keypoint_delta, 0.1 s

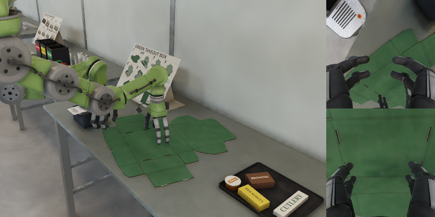R -19 672 1189, 0 100 0, -39 0 92, 126, tips 18 -71 146, 18 71 147, -18 71 147, -18 -71 147. L -225 632 1181, 11 99 5, 30 -8 95, 46, tips 18 31 130, 18 -31 131, -18 -31 131, -18 31 131. Base. Camera 1522, 1 42 91, 100 -1 0

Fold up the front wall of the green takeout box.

R500500500498500505502500496t500500500i500500499m500500499r500500499 L475517496523498495483503505t500500500i500500500m500500500r500500500 B500500500
